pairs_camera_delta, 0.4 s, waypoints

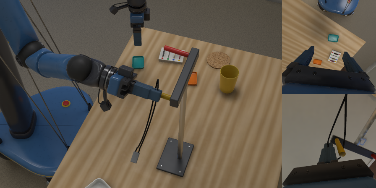R 41 3 1166, 93 32 -17, 26 -27 93, 3. L -10 -237 1709, 3 63 78, 4 -78 63, 94. Base. Camera 1382, -3 -63 -78

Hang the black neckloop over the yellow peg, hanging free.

R: position x=-3 y=+26 z=+18 rotation rx=+16.5 ry=+5.7 rz=-2.9 grip=-3 | L: position x=+0 y=+0 z=+0 | base forward=+0 left=+0 turn_left=+0.0
